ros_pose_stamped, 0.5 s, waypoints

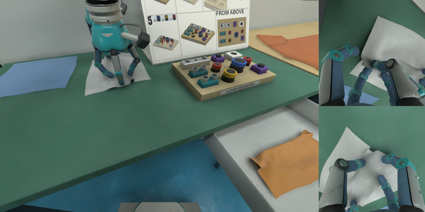R 463 108 799, 7 3 -100, -25 97 1, 36, tips 0 -25 123, 33 0 125, 0 25 123, -98 0 107. L 580 166 813, -6 -2 -100, 13 -99 1, 0, tips 0 5 120, 40 0 123, 0 -7 120, -35 0 123. Base. Head 0 46. Camera 158 0 981, 69 0 -72, 0 -100 0
right_pose: {position: {x: 0.4627, y: 0.1084, z: 0.7989}, orientation: {x: -0.127, y: 0.991, z: 0.010, w: 0.037}}
right_gripper: {position: 0.0363}
right_thumb: {thumb_x: 0.0000, thumb_y: -0.0247, thumb_z: 0.1227}
right_index: {index_x: 0.0328, index_y: 0.0000, index_z: 0.1246}
right_middle: {middle_x: 0.0000, middle_y: 0.0250, middle_z: 0.1228}
right_ring: {ring_x: -0.0980, ring_y: 0.0000, ring_z: 0.1067}
left_pose: {position: {x: 0.5804, y: 0.1658, z: 0.8132}, orientation: {x: 0.997, y: 0.065, z: -0.030, w: 0.008}}
left_gripper: {position: 0.0000}
left_thumb: {thumb_x: 0.0000, thumb_y: 0.0052, thumb_z: 0.1204}
left_index: {index_x: 0.0397, index_y: 0.0000, index_z: 0.1229}
left_middle: {middle_x: 0.0000, middle_y: -0.0068, middle_z: 0.1203}
left_ring: {ring_x: -0.0348, ring_y: 0.0000, ring_z: 0.1230}
base: {forward: 0.0000, left: 0.0000, turn_left: 0.000}
head: {pan: 0.000, tilt: 0.801}

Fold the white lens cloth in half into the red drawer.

right_pose: {position: {x: 0.4628, y: 0.1086, z: 0.7947}, orientation: {x: -0.127, y: 0.991, z: 0.010, w: 0.037}}
right_gripper: {position: 0.0364}
right_thumb: {thumb_x: 0.0000, thumb_y: -0.0248, thumb_z: 0.1227}
right_index: {index_x: 0.0305, index_y: 0.0000, index_z: 0.1238}
right_middle: {middle_x: 0.0000, middle_y: 0.0251, middle_z: 0.1228}
right_ring: {ring_x: -0.0981, ring_y: 0.0000, ring_z: 0.1067}
left_pose: {position: {x: 0.5790, y: 0.1666, z: 0.8148}, orientation: {x: 0.998, y: 0.050, z: -0.037, w: 0.012}}
left_thumb: {thumb_x: 0.0000, thumb_y: -0.0130, thumb_z: 0.1072}
left_index: {index_x: 0.0405, index_y: 0.0000, index_z: 0.1230}
left_middle: {middle_x: 0.0000, middle_y: 0.0203, middle_z: 0.0984}
left_ring: {ring_x: -0.0355, ring_y: 0.0000, ring_z: 0.1233}
base: {forward: 0.0001, left: 0.0000, turn_left: 0.000}
head: {pan: -0.002, tilt: 0.801}
